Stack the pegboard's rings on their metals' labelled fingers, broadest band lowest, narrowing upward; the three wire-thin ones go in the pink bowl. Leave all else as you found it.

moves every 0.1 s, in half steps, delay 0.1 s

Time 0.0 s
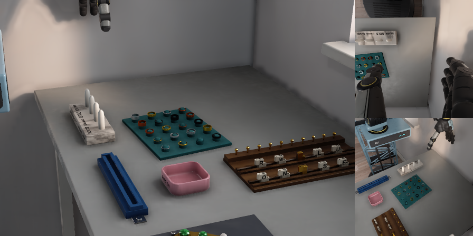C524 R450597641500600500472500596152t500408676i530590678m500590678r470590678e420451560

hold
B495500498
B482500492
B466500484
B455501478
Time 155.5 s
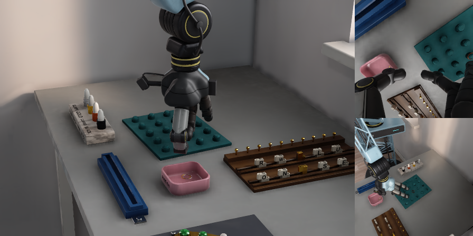C524 R507644541501600503521497598035t500469658i530623658m500527660r470624658e446480505

R498504590
R498504590t500501500e516508550
R497504588e516508548
R499502588r500502498e515508552
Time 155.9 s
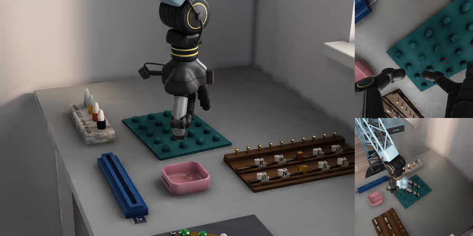C524 R506645561500600503521497598036t500469658i530625657m500529661r470623659e450482517

R501502587e513510553
R499504576e511510545
R498504560e507508535
R498500533e504504520
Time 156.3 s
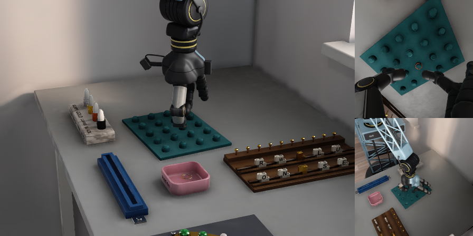C524 R506645578500600503521497598036t500469658i530625657m500529661r470623659e453484528

R500500512r500503497e501500506
Re500500498
hold
hold
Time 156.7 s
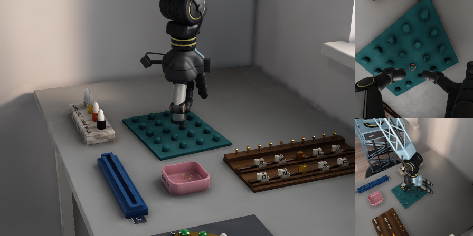C524 R506646581501600503521497598036t500469658i530625657m500529661r470623659e453485531

hold
hold
R498514500t500502500m500498500r500502498
R498528498t500505500m500494500
R500528500
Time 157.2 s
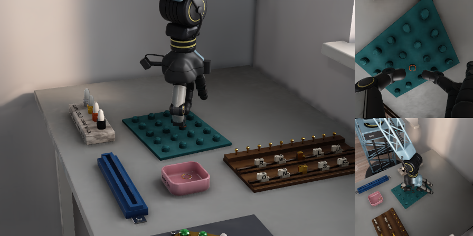C524 R506648581500600503521497598035t500470658i530625657m500528661r470622659e454485531

R500518500t500504500m500494500
R500508500t500503500m500494500
Rm500494500
R500500500t500503500m500494500
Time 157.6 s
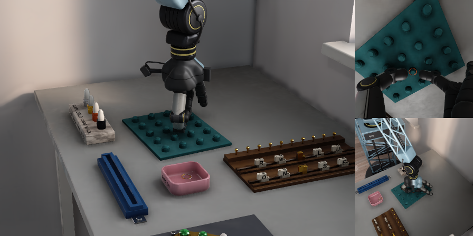C524 R506651581500600503521497598023t500474658i530625657m500521661r470621660e456488533

Rt500504500m500494500
Rt500504500m500494500
Rt500504500m500494500
Rt500505499m500494499
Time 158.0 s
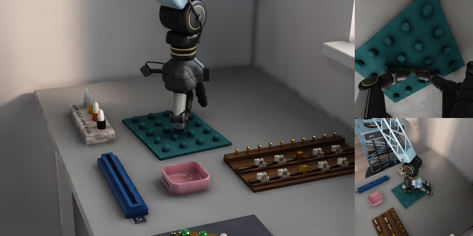C524 R506651581501600503521497598013t500478658i530625657m500514661r470621660e456488533

Rt500505499m500499499
Rt500501499i500499501m500497498
Ri500497503r500501499
R500500500i500495504
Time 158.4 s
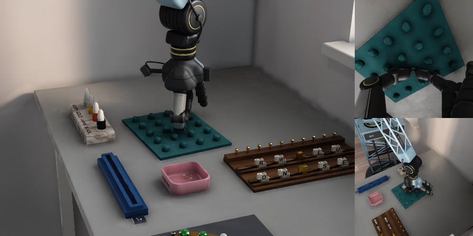C524 R506651581501600503521497598011t500480659i530624657m500514661r470621660e456488533

R500498500i500495504r500500499
R500496500
hold
R500496500t500502499i500499501m500497499r500503497
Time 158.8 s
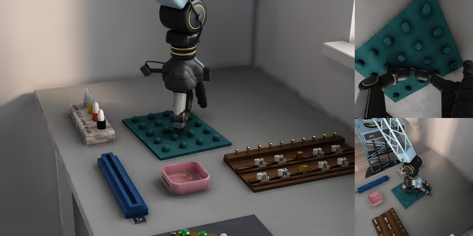C524 R506651581501600503521497598009t500479658i530619661m500511660r470617664e456488533

R500496500
Ri500499501
R500494498
R499478494
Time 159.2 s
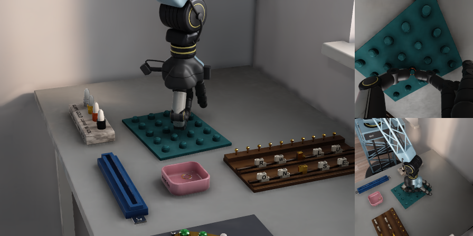C524 R506650581501600503521497598009t500479658i530618662m500511660r470615665e455487532

R498464482
R499470455
R502486428
R503496414
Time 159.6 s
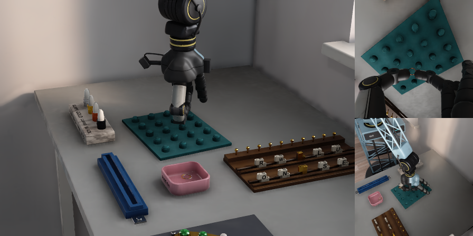C524 R506644574501600503521497598009t500479658i530618662m500511660r470615665e452483528

R503496412
R501496412
R501496412
R500498410e484494442
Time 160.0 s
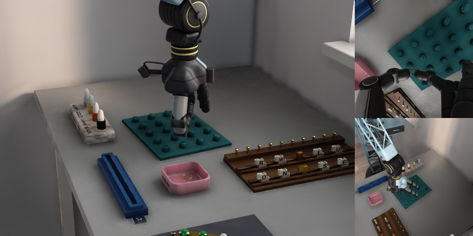C524 R506643555501600504521496598009t500479658i530618662m500511660r470615665e449481516

R500498410e484496442
R500496410e483498444
R503496412e481498447
R503496412e481500449
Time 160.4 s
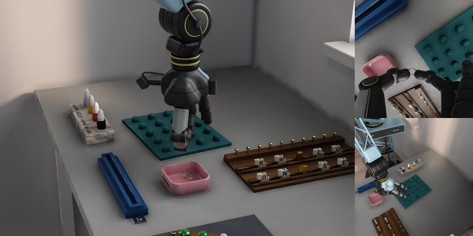C524 R506643536501600504521496598009t500479658i530618662m500511660r470615665e445480504

R501498414e480500449
R501498424e483500456
R500498441e485500468
R502498467e493500483
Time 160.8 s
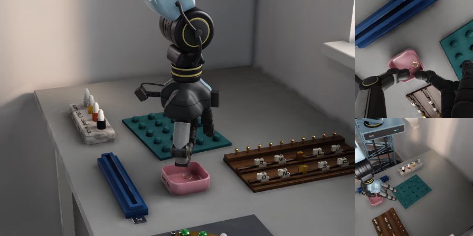C524 R507642518501600504521496598009t500479658i530618662m500511660r470615665e441480492

R500500488e497500495
Re500498502
hold
hold
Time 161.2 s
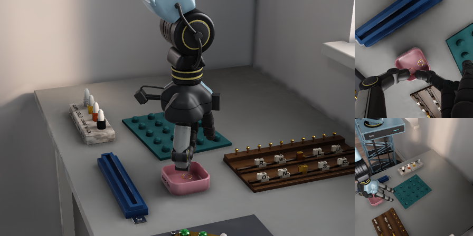C524 R507642515501600504521496598009t500479658i530618662m500511660r470615665e440481490

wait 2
R500512502
R499526504
R500530502
R500524500
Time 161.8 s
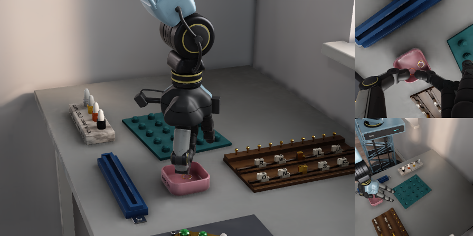C524 R507645516500600503521496598009t500479658i530618662m500511660r470615665e442482490

R500514500
hold
hold
hold
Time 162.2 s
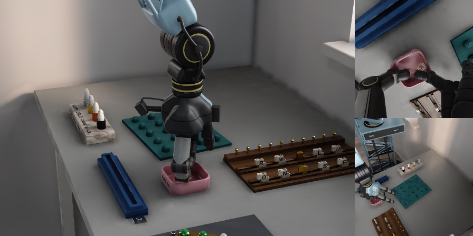C524 R507648516501600503521497598009t500479658i530618662m500511660r470615665e444484491

R500498500t500501500m500499500r500503498
R500492500t500501500m500499500r500501500
R498472500t500499500m500501500
R498450500
R494434499t500498500m500502500
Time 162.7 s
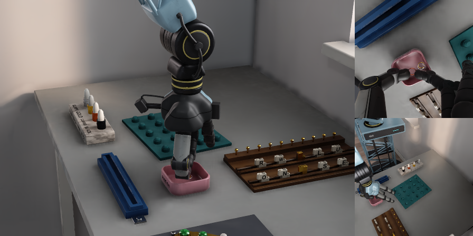C524 R507646516501600503521496598009t500479658i530618662m500511661r470616665e442482491

R488428500t500498500m500502500
R478434500t500495500i500503498m500508500r500505496
R468442502500500500500t500493500i500505496m500511500r500507494
R462448502t500490500i500505496m500513500r500506495
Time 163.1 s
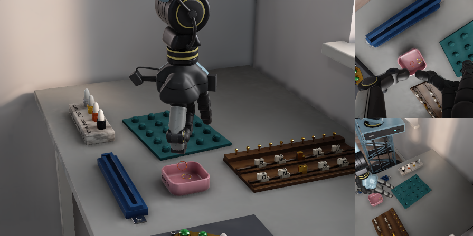C524 R504631516501600503521497598014t500477658i530619662m500514660r470615665e432473492

R464448503t500489501i500503497m500513500r500505495
R468454502t500489502m500512499r500505496
R474464503t500493501i500502498m500508500r500505496
R484480501t500497500i500504496
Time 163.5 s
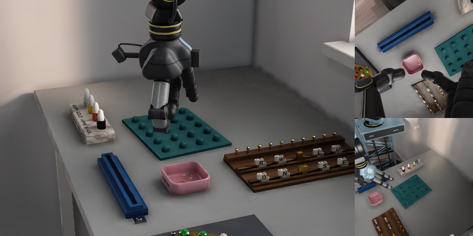C524 R496620517502600503521497598040t500466659i530622660m500529660r470619662e420465494

R494492501t500500499r500504496
Rt500501499e498502492
hold
R500500498
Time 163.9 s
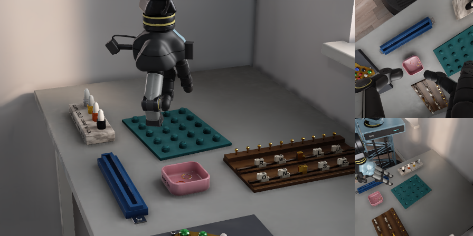C524 R494617517501600503521497598046t500463658i530622660m500533660r470623658e417463494

hold
hold
hold
hold
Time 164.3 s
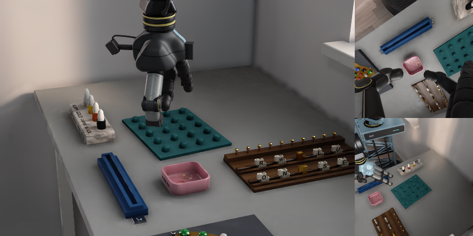C524 R494617517501600503521496598046t500464658i530622660m500533660r470624657e417463494

hold
hold
hold
hold
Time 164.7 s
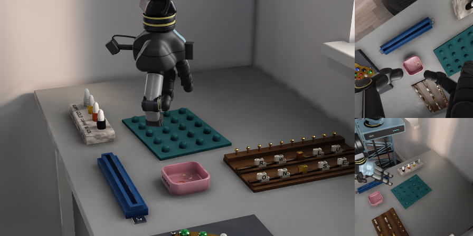C524 R494617517501600503521497598046t500464658i530622660m500533660r470624657e417463494

done
